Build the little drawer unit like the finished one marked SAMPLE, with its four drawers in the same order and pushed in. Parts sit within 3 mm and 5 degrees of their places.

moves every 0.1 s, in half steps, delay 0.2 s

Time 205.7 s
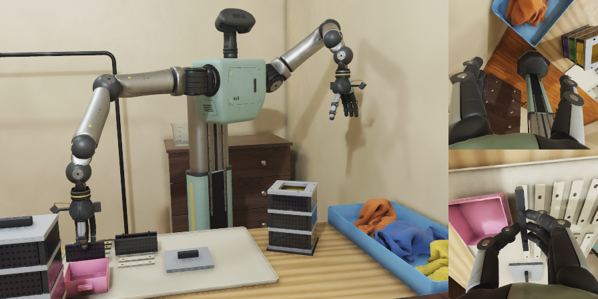C510 R380626571500600500482500598007t500488644i523511646m500512646r477512646e392504628 L614539678499600500428499431126t500576645i523426647m500426647r477426647e618448751

Re510482485
hold
Re512488486 Le499498497
hold
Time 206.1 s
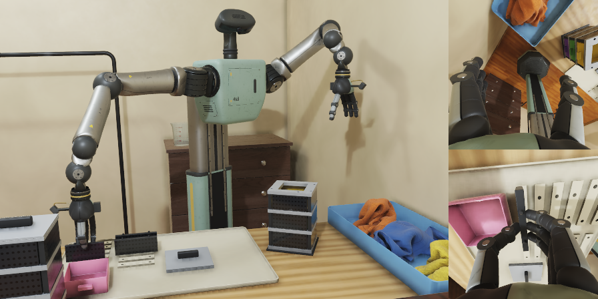C510 R380626571499600500482499598007t500488644i523511646m500512646r477512646e393502626 L614539678499600500428499431126t500576645i523426647m500426647r477426647e618449752

Re513488484 Le500500496
hold
Re512490486 Le499500497
R502496501
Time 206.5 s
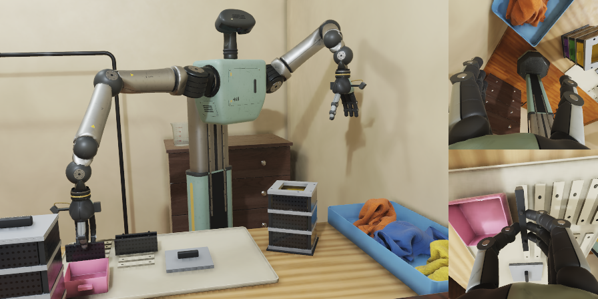C510 R380626571500600500482500598007t500488644i523511646m500512646r477512646e395499624 L614539678499600500428499431126t500576645i523426647m500426647r477426647e618449752

Re510494485
Re513492487
hold
Re510494489
